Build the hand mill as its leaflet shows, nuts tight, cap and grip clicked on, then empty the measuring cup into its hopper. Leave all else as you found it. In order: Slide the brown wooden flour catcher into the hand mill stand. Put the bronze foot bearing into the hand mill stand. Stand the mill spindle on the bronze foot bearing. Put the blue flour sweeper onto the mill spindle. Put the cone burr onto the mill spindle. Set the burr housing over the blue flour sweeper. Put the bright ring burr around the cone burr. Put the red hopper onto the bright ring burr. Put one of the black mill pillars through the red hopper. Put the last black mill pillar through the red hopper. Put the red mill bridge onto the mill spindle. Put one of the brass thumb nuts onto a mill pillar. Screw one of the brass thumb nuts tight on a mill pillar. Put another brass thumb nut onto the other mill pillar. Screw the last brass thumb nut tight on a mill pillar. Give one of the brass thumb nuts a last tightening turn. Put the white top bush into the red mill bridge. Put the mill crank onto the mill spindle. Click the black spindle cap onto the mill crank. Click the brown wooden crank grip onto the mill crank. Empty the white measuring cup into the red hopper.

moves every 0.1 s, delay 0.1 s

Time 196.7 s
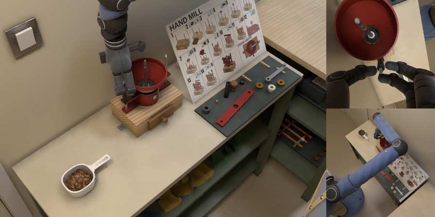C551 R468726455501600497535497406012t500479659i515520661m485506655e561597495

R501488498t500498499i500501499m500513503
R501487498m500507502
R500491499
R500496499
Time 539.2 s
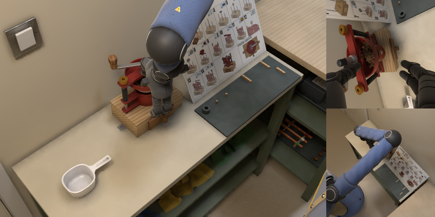C551 R492724449482588544533547418105t500436677i515564679m485564678e553582483

R506499500
R506499500
R505498500
R505498501
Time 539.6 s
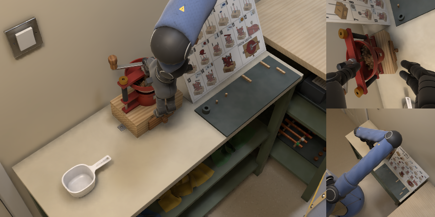C551 R495725450482588543533547418106t500435677i515564679m485564678e554581484

R506499501
R506499501
R505499501
R505498500
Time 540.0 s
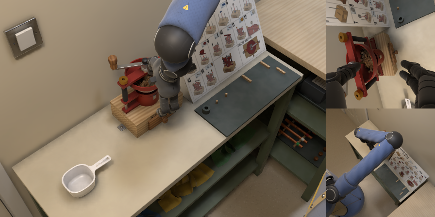C551 R497725451483588543533547418106t500435677i515564679m485564678e556581485

R505498499
hold
hold
hold
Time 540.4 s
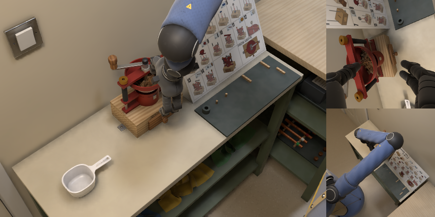C551 R499724451482588543533547418106t500435677i515564679m485564678e557581486

hold
hold
R506493493
R511485487e503487495
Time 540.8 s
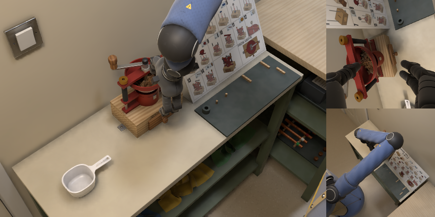C551 R499724451483588543533547418106t500435677i515563679m485564678e557581486

R514474483e504466482
R517467480e508458481
R520463479496500498500e522465495
R522464481491500496500e538475512
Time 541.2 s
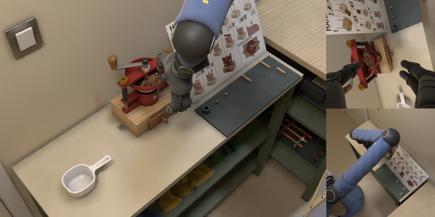C551 R506713444482588543533547418106t500435677i515564679m485564678e558569479

R522466485487500494500
R521470487484500493500
R515476489486501494500
R510483491490501495500
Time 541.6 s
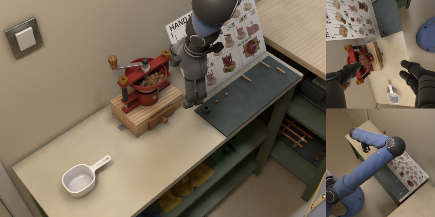C551 R515700437489596526536528411107t500435677i515564679m485564678e577560487

R504491494
hold
R500499498499500499500
hold
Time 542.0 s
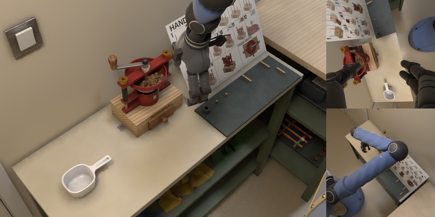C551 R516697435492598520537521409107t500435677i515564679m485564678e584559490

hold
hold
hold
hold
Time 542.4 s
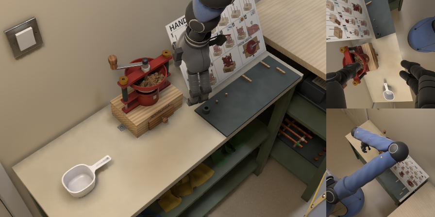C551 R517697436493598519537520409107t500435677i515564679m485564678e584560491

hold
hold
hold
hold
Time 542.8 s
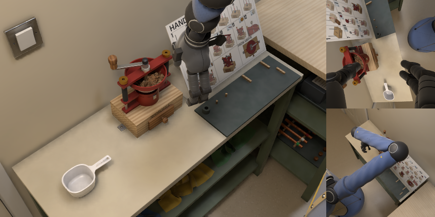C551 R517697436493598519537520409107t500435677i515564679m485564678e584560491

hold
hold
hold
hold
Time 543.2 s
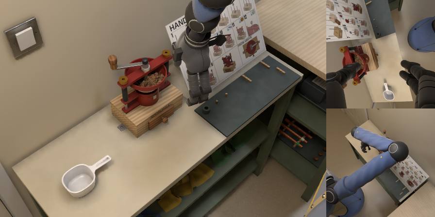C551 R517697436493598519537520409107t500435677i515564679m485564678e584560491

done
